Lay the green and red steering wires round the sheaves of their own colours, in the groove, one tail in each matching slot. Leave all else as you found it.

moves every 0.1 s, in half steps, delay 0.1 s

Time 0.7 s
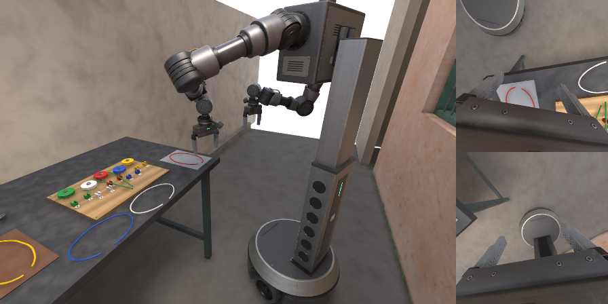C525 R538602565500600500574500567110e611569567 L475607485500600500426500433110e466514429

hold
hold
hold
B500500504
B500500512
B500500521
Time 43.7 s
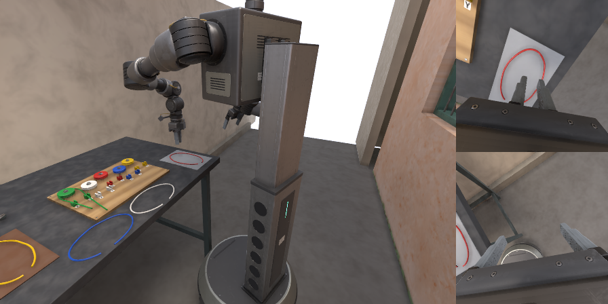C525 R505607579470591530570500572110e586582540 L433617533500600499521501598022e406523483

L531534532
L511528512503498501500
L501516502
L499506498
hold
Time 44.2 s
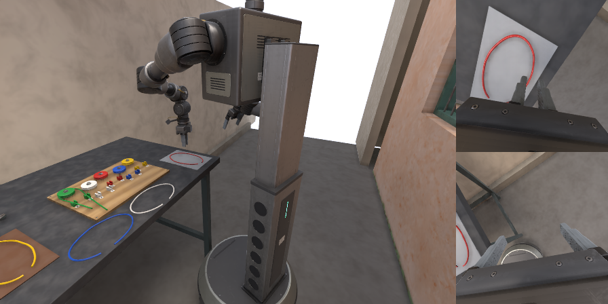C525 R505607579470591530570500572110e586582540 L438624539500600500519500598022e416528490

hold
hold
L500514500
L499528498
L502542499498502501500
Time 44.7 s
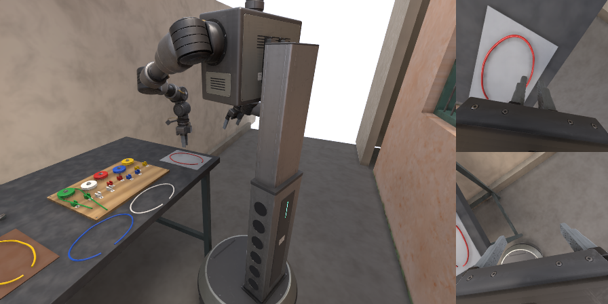C525 R505607579470591530570500572110e586582540 L438626539500600500519500598022e416528490

L502546499
L503540501
L502528499
L500520500
L499518498
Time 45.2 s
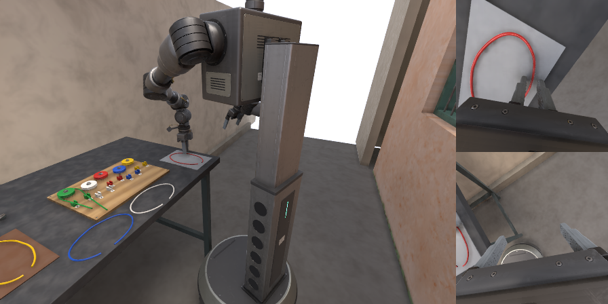C525 R505607579470591530570500572110e586582540 L439635539500600499520501598022e421534491

hold
hold
L501500502
L500500500500500500478
hold
hold
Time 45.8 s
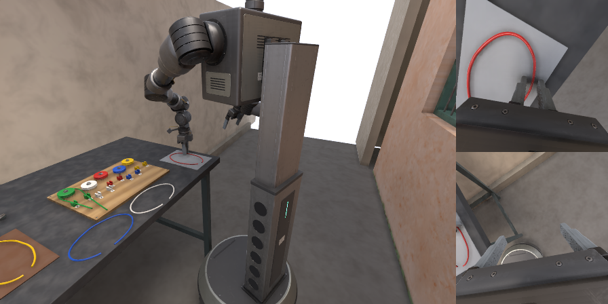C525 R505607579470591530570500572110e586582540 L439637539500600499520501598022e422535491

L500500500
hold
hold
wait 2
L498480497501500497500
L496456491501502494500
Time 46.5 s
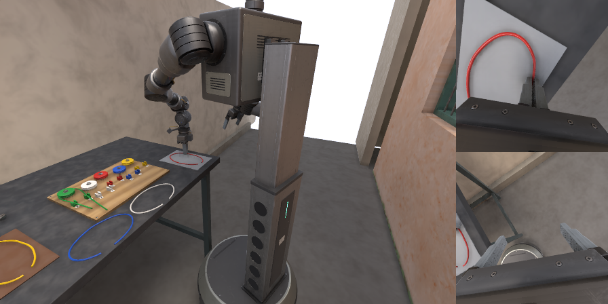C525 R505607579470591530570500572110e586582540 L439637539500600499520501598004e422535491

L491428479499506491500
L486408468497508488500e431442469
L477402455497510488500e426436461
L471404445497510488500e426436453
L464406442495512489500e431422454
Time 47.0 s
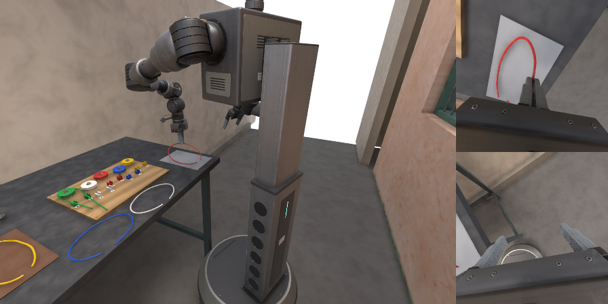C525 R505607579470591530570500572110e586582540 L435616531508600499527499596004e407524484

L458410444495514489500e439420452
L450410454495512489500e450410461
L445412467496510491500e461408466
L441414484497506495500e475408476
L442420493e484418479
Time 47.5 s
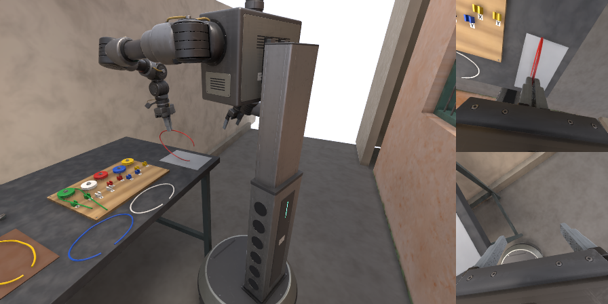C525 R505607579470591530570500572110e586582540 L423593520516599495536499593004e392502472

L443438487499502498500
L447462475
L448484458
L446494444
L440500432498502501500
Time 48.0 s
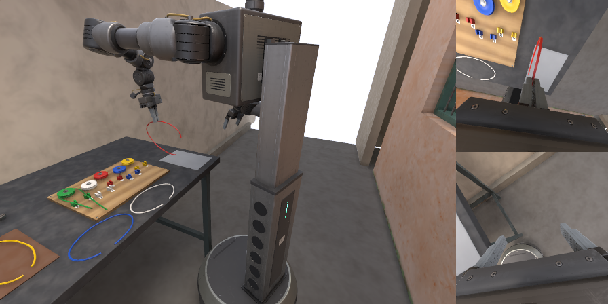C525 R505607579470591530570500572110e586582541 L408581513517598494537499593004e387489463

L435500423
L432500420500502500500
L429500418500502500500
L427500416e483486425
Re499500498 L427500416500502500500
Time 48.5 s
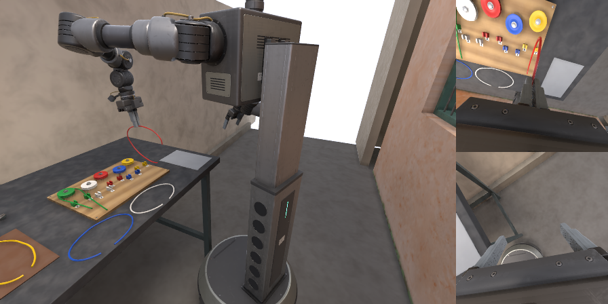C525 R505607579470591530570500572110e586582540 L393581495517598494538499592004e380488443

L426500417
L429500418498502501500
L430498419498502501500
L430500419
L431500421500502500500
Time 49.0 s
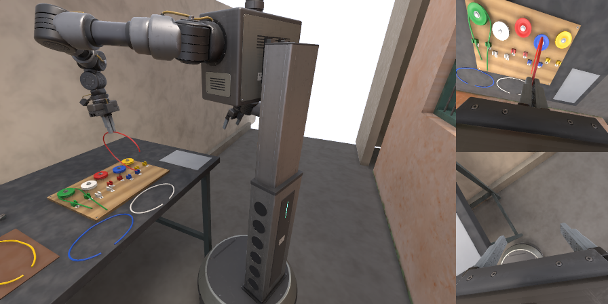C525 R505607579470591530570500572110e586582540 L372581471517598493540500592004e378486425

L437500427
L445500436499502503500e502492467
L453500447499502503500
L463498459
L472502468
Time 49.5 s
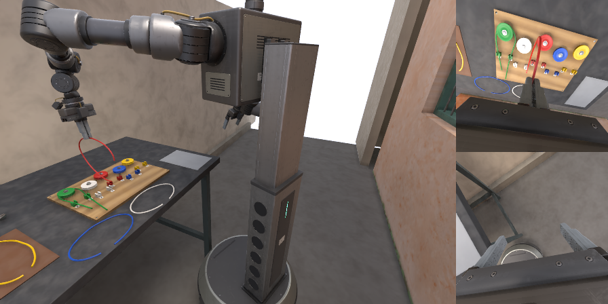C525 R505607579470591530570500572110e586582540 L357581453516598493542499591004e379486414

L481514479
L489530488
L497554495
L499574498
L500580500
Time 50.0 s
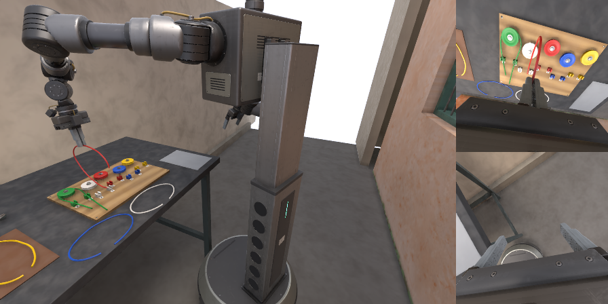C525 R505607579470591530570500572110e586582540 L353589449516598493542500591004e378489414

L501570502
L501548502
L500530500
L500512500
hold
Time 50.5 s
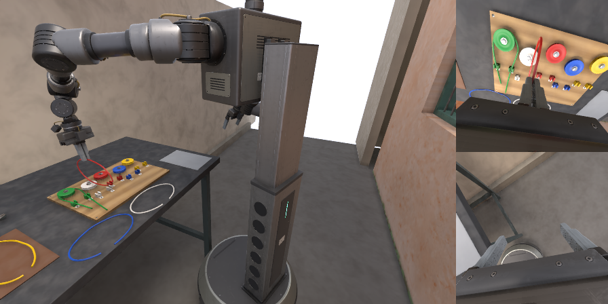C525 R505607579470591530570500572110e586582540 L353604449516598493542500591004e378499418

hold
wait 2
L510508515
L517520532
L525532553
L530540564501502502500
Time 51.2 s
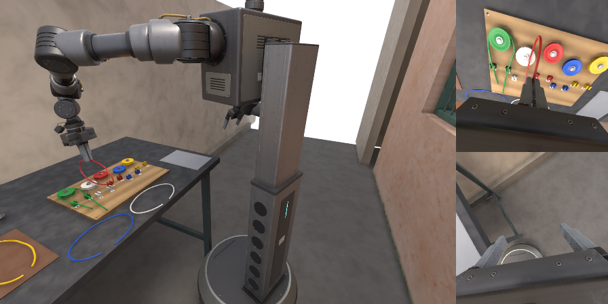C525 R505607579470591530570500572110e586582540 L355606452516598493542500591004e378501421

L533550567
L530556564
L525558548
L520556537500504500500
L512550526499506498500
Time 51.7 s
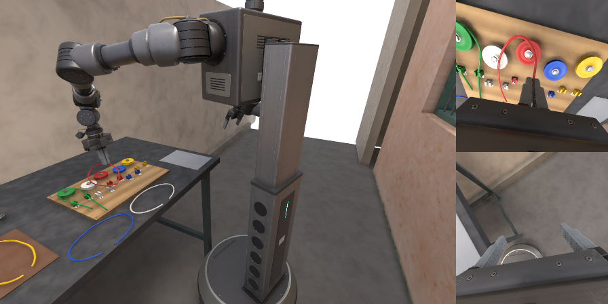C525 R505607579470591530570500572110e586582540 L362619468515599493543500591004e380511434

L507544517498508497500
L506536508498506497500
L504530502498506497500
L507516493500498500500
L514506481501492502500
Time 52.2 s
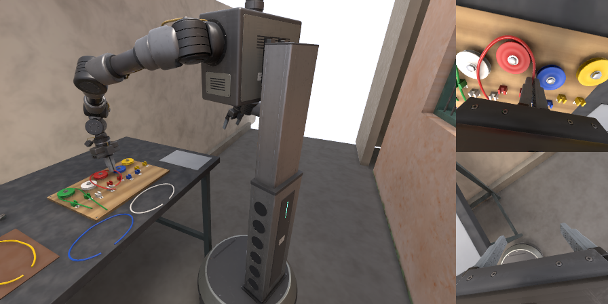C525 R505607579470591530570500572110e586582540 L365630472518598490548500588004e384520445

L518502473502492503500
L521502474503496505500
L524500479504500507500
L523500484506504508500
L516504492505504511500
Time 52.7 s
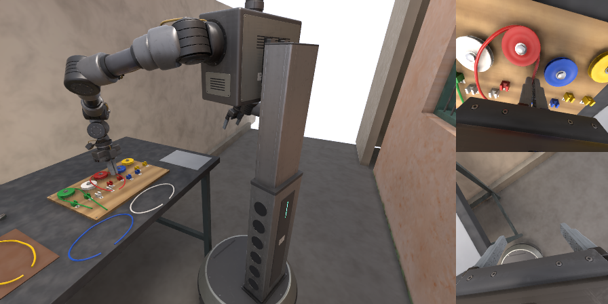C525 R505607579470591530570500572110e586582540 L369631467514599494544500590004e382518433

L507508496506500513500
L502510499507500514500
L502510499509500513500
L501506502506500508500
L501502502502500503516
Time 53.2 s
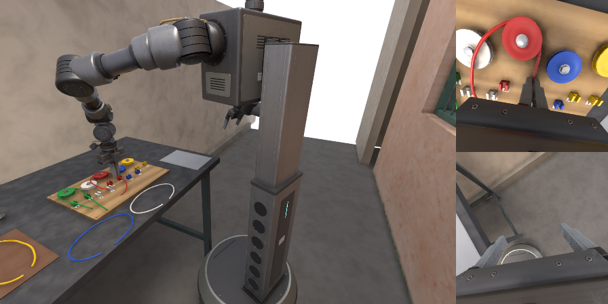C525 R505607579470591530570500572110e586582540 L371633466502600499545500589004e381518425

hold
hold
hold
L499500498
hold
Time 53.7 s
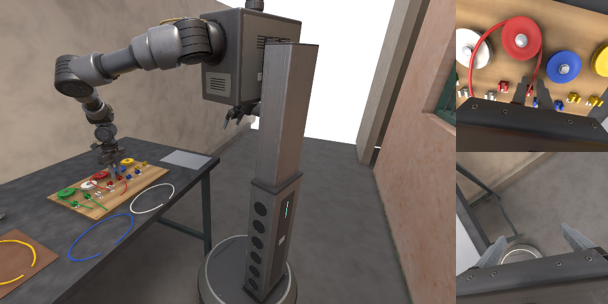C525 R505607579470591530570500572110e586582540 L371633466500600500545500589020e381519425

hold
hold
L500486500
L499470496
L492462474500502500500
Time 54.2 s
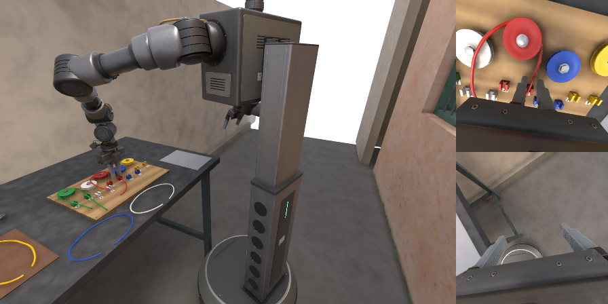C525 R505607579470591530570500572110e586582540 L371631466500600500545500589020e381518424

L483466446500504500500
L477478422500504500500
L473490412500506500500e502478434
L475498416499506498500e504482445
L479500432500506500500
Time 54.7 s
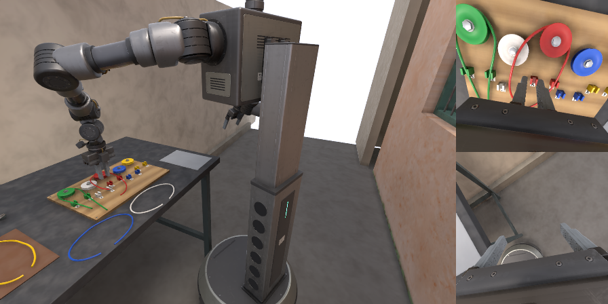C525 R505606579470591530570500572110e586582540 L366625449500600500549500587020e381511410

L484500451
L491498468
L496498486
hold
hold
